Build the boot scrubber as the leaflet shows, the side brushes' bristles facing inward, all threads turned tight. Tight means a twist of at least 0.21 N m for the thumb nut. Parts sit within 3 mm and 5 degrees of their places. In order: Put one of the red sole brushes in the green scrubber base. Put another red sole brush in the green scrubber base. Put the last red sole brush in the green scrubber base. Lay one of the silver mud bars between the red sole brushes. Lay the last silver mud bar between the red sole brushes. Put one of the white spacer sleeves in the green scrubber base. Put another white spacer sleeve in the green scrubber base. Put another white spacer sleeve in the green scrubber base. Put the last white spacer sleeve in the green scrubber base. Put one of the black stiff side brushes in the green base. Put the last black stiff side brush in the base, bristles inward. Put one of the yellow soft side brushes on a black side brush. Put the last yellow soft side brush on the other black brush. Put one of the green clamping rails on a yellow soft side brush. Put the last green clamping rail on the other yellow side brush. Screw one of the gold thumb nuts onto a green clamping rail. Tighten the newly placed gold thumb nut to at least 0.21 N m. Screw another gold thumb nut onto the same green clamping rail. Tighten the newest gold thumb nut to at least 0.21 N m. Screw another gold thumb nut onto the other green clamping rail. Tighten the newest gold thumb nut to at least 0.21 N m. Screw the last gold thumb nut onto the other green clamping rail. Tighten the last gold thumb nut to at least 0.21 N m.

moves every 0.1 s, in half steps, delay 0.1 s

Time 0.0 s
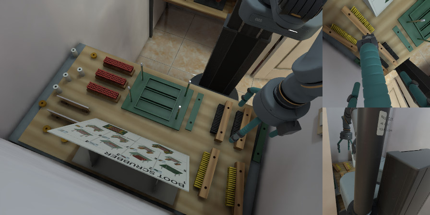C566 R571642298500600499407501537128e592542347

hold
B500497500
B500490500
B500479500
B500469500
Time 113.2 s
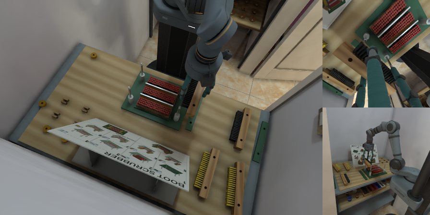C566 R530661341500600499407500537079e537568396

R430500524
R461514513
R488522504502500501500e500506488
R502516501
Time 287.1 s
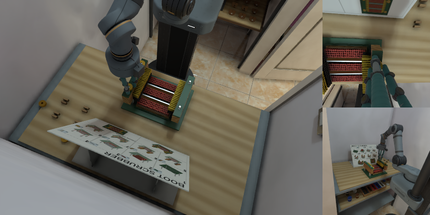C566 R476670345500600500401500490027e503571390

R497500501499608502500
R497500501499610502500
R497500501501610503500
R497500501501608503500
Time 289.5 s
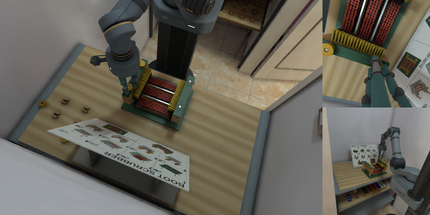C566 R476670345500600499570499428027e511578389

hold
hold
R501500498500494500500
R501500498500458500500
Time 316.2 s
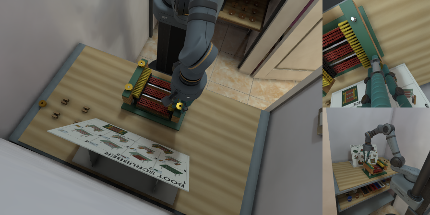C566 R525669326500600500600500490027e528574381

hold
R500500500500500500510
R500500500500500500508
hold
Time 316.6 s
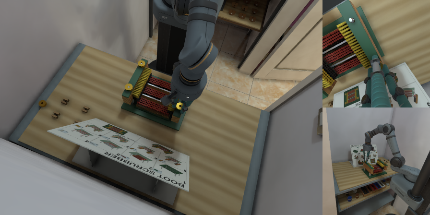C566 R525669326500600500600500490034e528574381

R500500500
hold
hold
R500500500500476500500
R500500500500432500500
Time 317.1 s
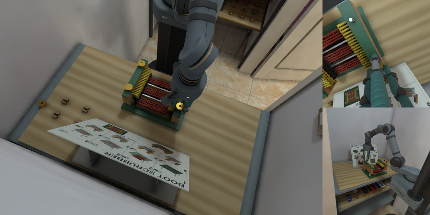C566 R525669326500600500600500498035e528574381

R500500500500402500500
R500500500501392498500
R500500500501392498500
R500500500500392500500
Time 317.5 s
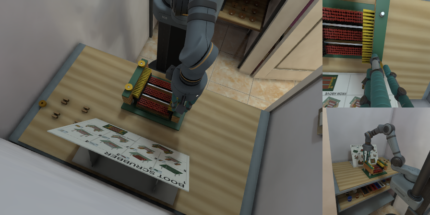C566 R525669326500600500579500561035e526573381

R500500500500392500500
R500500500501392498500
R498500499501392498500
R498500499501394498500
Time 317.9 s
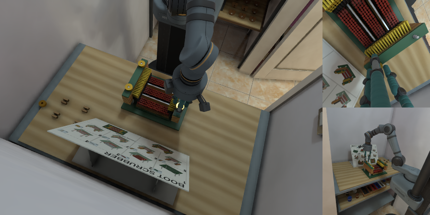C566 R525669326500600500498500600035e523573381

R500500500501394498500
R502500501500392500500
R500500500500392500500
R500500500501392498500
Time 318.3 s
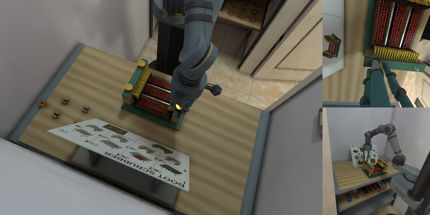C566 R525669327500600500426500567035e521574381

R500500500501392498500
R500500500501392498500
R500500500501392498500
R498500499501392498500
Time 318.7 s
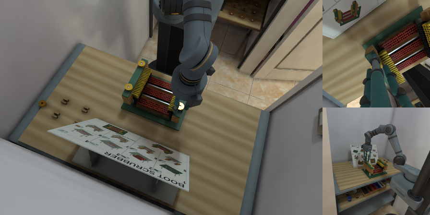C566 R525669327500600500400500501035e519574381

R498500499500394500500
R500500500500394500500
R502500501501392498500
R500500500503392499500
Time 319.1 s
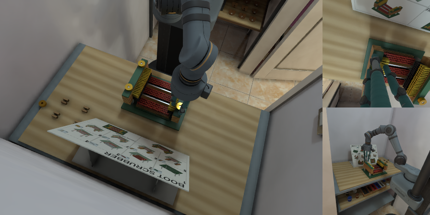C566 R525669326500600500431500427035e517575381

R500500500502392501500
R501500498500392500500
R500500500501392498500
R498500499501392498500
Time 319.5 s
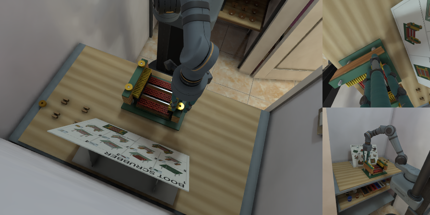C566 R525669326500600500507500400035e516576381

R498500499501392498500
R500500500500392500500
R502500501500416500500
R500500500500460500500
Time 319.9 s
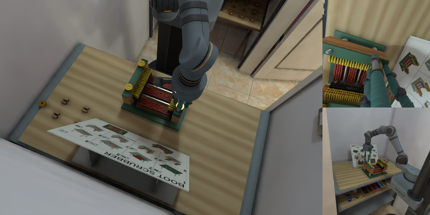C566 R525669326500600500580500440035e515576381

hold
R500500500
R500500500500502500485
hold
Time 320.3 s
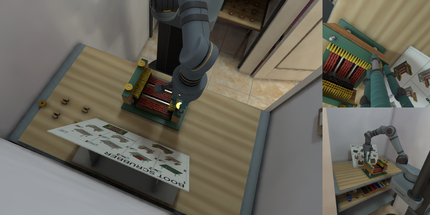C566 R525669326500600500583500444035e515576381

hold
hold
hold
hold
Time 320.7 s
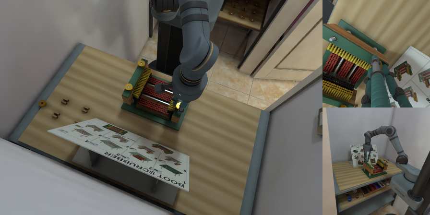C566 R525669326500600500582500443027e515576381

R500500500500524500500
R500500500500570500504
R500500500500600500500
R500500500499608502500
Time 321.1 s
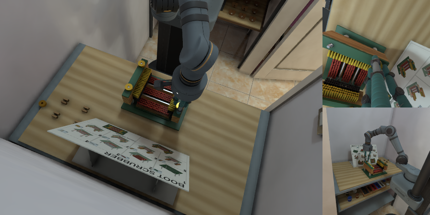C566 R525669326500600500558500419027e516576381

R500500500499608502500
R500500500499608502500
R500500500499610502500
R500500500499610502500
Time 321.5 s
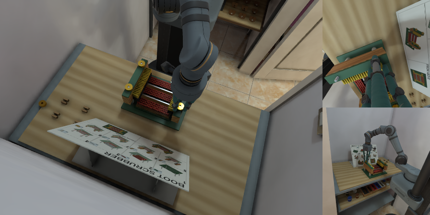C566 R525669327500600500479500402027e517575381

R498500499500608500500
R498500499499608502500
R498500499499610502500
R498500499499610502500
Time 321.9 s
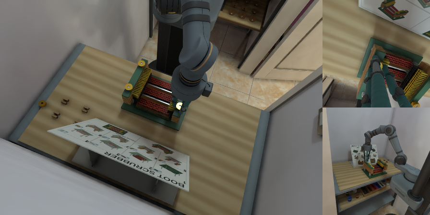C566 R525669327500600500414500450027e518575381

R498500499499608502500
R498500499499608502500
R498500499499610502500
R498500499499610502500
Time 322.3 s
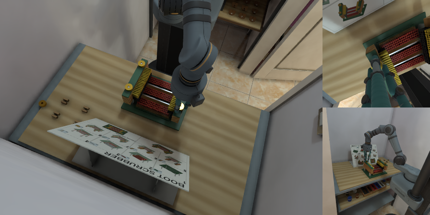C566 R525669327501600500409501540027e520574381

R498500499499610502500
R498500499499610502500
R498500499501608503500
R498500499500608504500
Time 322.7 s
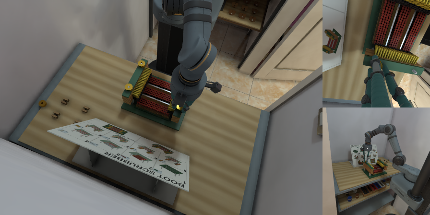C566 R525669326501600500468500595027e522574381

R497500501500610504500
R497500501501610503500
R497500501499610502500
R497500501501608503500
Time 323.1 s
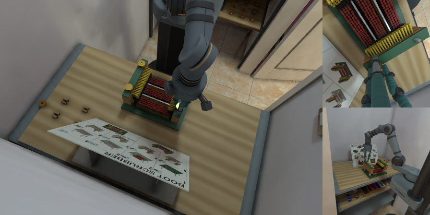C566 R525669326501600500540500592027e525573381

R497500501501608503500
R499500502501610503500
R499500502501610503500
R499500502501608503500
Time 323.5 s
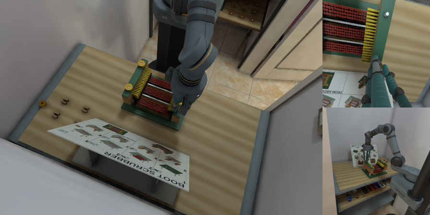C566 R525669326501600500595500532027e528574381

R499500502501584503500
R499500502501540503500
R499500502502510501500
hold
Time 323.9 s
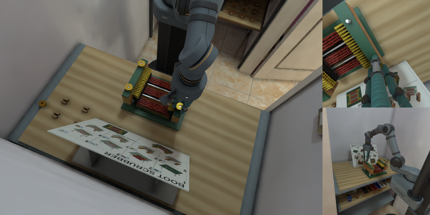C566 R525669326500600500599500484027e529574381

hold
R499500502500498500510
R499500502500498500508
hold
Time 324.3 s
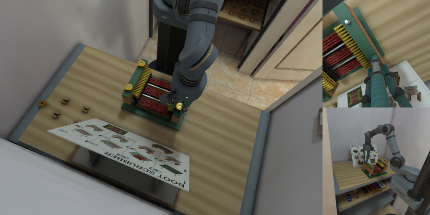C566 R525669326500600499599500483029e529574381

hold
R503500499500476500500
R503500499500432500500
R500500500500400500500
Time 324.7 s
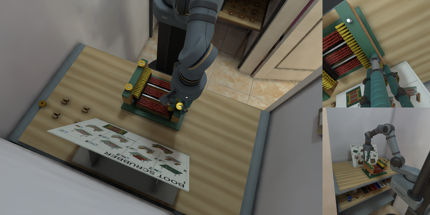C566 R525669326500600500600500498035e528574381

R498500499501390498500
R500500500501390498500
R500500500500392500500
R500500500500392500500
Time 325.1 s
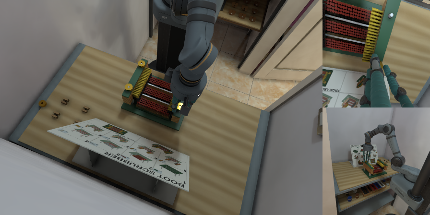C566 R525669326500600500569500572035e526573381

R500500500501390498500
R500500500501390498500
R500500500501392498500
R500500500501392498500
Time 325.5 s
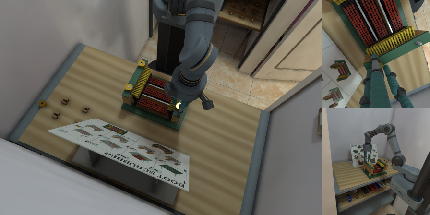C566 R525669326500600500483500598035e523573381

R500500500501392498500
R500500500500392500500
R500500500500390500500
R500500500501390498500
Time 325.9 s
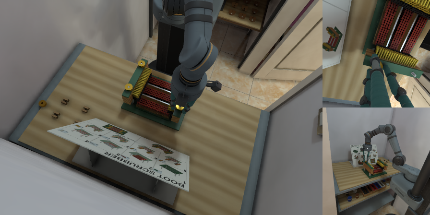C566 R525669326500600500415500553035e521574381

R500500500501392498500
R500500500501392498500
R500500500501392498500
R500500500501392498500
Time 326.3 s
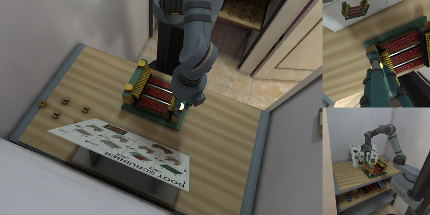C566 R525669327500600500401500483035e519574381

R498500499500390500500
R498500499500390500500
R500500500501392498500
R500500500503392499500
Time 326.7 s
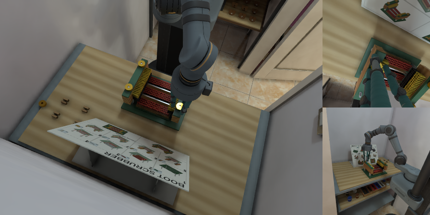C566 R525669326500600500446500416035e517575381

R500500500502390501500
R500500500500390500500
R500500500501392498500
R500500500501416498500
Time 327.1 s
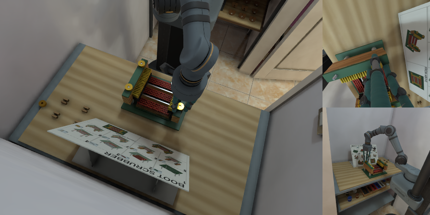C566 R525669327500600500527500404035e516576381

R500500500500460500500
R500500500
hold
R500500500500502500485
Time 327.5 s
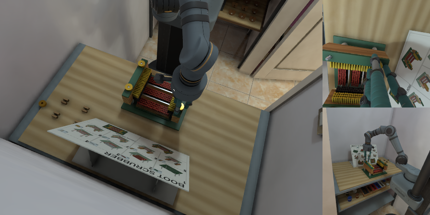C566 R525669327500600500552500415035e516576381

hold
R500500500500500500500
hold
hold
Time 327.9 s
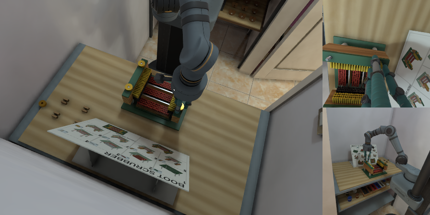C566 R525669327500600500552500415028e516576381

hold
R500500500500526500500
R500500500500570500504
R500500500499598502500
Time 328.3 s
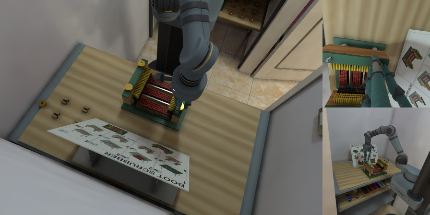C566 R525669327500600500538500408027e516576381

R498500499499608502500
R498500499499610502500
R498500499499608502500
R498500499499608502500
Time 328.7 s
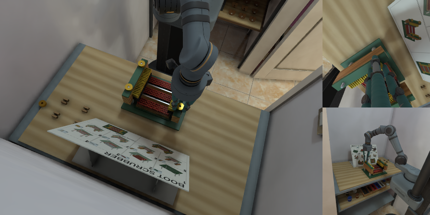C566 R525669327500600501458501409027e517575381

R498500499499610502500
R498500499499610502500
R498500499499608502500
R498500499499608502500
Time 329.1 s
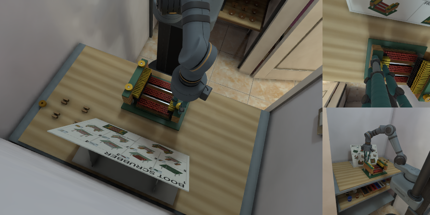C566 R525669327501600500405501470027e519574381

R498500499500610504500
R498500499500610504500
R498500499499608502500
R498500499499608502500
